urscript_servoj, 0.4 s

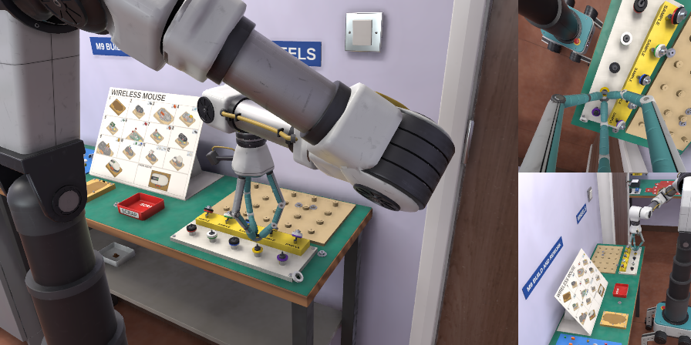R joints 34 51 -73 136 46 -94 84, 339 -154 69, 0 0 -100, 100 -9 0, 11, tips 0 -11 198, 10 6 199, -11 5 198. Torso joints 487. Camera -267 -622 545, 73 55 -40, 58 -81 -5
servoj([0.5979, 0.8870, -1.2774, 2.3750, 0.8090, -1.6374, 1.4574])
rq_move(239)
set_thumb([0.000, -0.011, 0.198])
set_index([0.010, 0.006, 0.199])
set_middle([-0.011, 0.005, 0.198])
set_torso([0.487])

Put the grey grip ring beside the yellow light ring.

servoj([0.5750, 0.8768, -1.2936, 2.3345, 0.7718, -1.6040, 1.4411])
rq_move(255)
set_thumb([0.000, -0.007, 0.197])
set_index([0.002, 0.001, 0.196])
set_middle([-0.005, 0.003, 0.196])
